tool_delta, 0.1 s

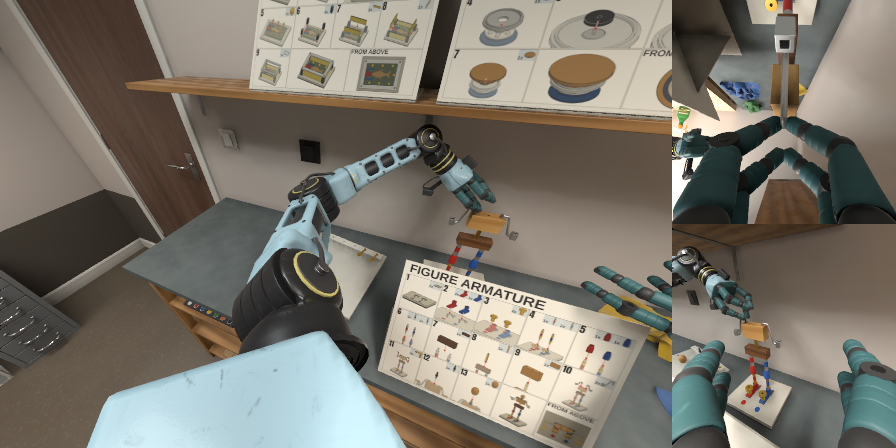R 512 314 245, -10 8 99, 100 0 10, 112, tips 19 -66 131, 19 66 131, -19 66 131, -19 -66 131. L 377 313 486, 75 59 -29, 35 1 94, 1, tips 18 8 131, 19 -9 131, -19 -6 130, -19 5 130. Base. Head 72 38. Camera 652, 0 62 78, 100 0 0

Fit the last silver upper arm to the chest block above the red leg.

R500500500t500500500i500500500m500500500r500500500 L501501503500502500499t500492496i500514493m500511494r500489494 B500500500
